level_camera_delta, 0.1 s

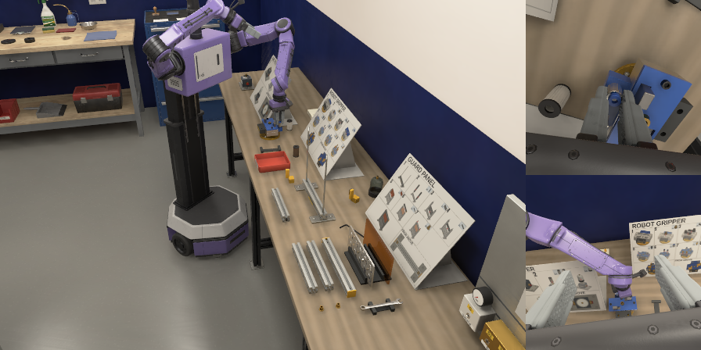R -49 579 2099, 79 57 23, 28 0 -96, 94. L 68 1055 2139, -1 100 0, -92 -1 -38, 17. Base. Camera 1138, -1 54 84, 100 2 0

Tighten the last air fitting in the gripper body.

R500500500 L502500501500543500483 B500500500
